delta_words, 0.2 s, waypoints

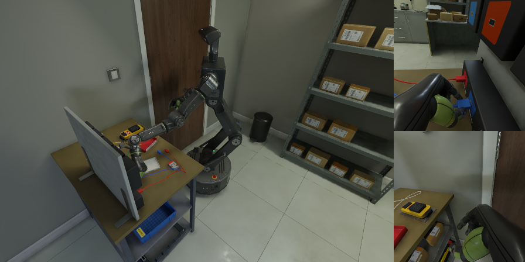R -179 788 1322, -41 71 -57, -81 -1 59, 19, tips 15 23 124, 15 71 125, 6 43 74, -10 41 66, -21 39 59. L -326 853 667, -36 77 -53, -85 -3 53, 4, tips 13 -35 124, 15 -63 126, 7 -45 63, -10 -43 56, -22 -42 51. Base. Camera 909, 2 60 80, 100 -3 0

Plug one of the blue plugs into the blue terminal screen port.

R right 0 close 1t500500500i500500500m500500500r500500500l501500499 L left 3 up 2 near 3 tipaway 0 close 4t506478491i506528488m500500500r500500500l500500500 B500500500
